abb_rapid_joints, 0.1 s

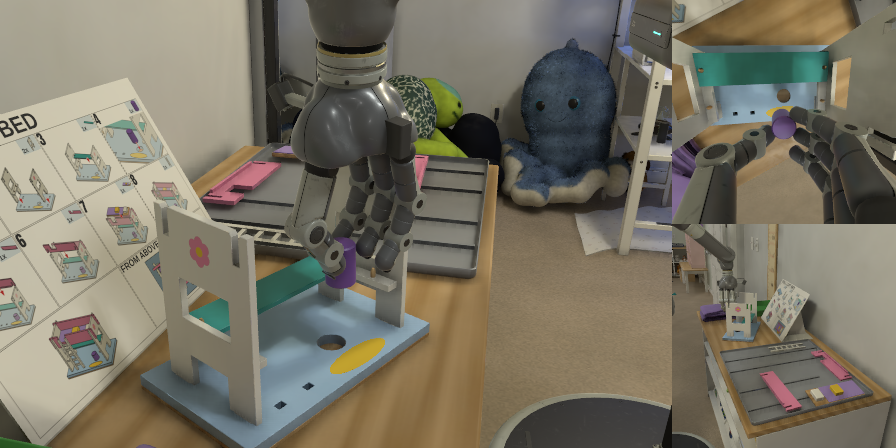R joints -71 60 -40 84 17 64 132, 505 413 156, 2 -15 -99, -58 -80 11, 23, tips 0 -24 176, 30 16 178, 0 23 178, -30 19 178. Torso joints 836. Base. Camera 415 998 429, 16 -91 -39, -98 -18 1
MoveAbsJ [-71.4,60.4,-39.9,83.6,17.0,64.1,132.3], vmax, fine, tool0;
g_MoveTo 23.0;
Set_thumb [0.0,-23.5,176.0];
Set_index [30.3,15.5,178.3];
Set_middle [0.0,22.7,178.0];
Set_ring [-30.3,19.1,178.0];
Set_torso [836.1];
Set_base [0.0,0.0,0.0];

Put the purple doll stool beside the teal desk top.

MoveAbsJ [-69.7,63.2,-38.1,84.1,20.4,59.0,131.5], vmax, fine, tool0;
g_MoveTo 8.0;
Set_thumb [0.0,-15.8,173.5];
Set_index [30.3,6.1,175.0];
Set_middle [0.0,22.6,178.0];
Set_ring [-30.3,18.8,177.9];
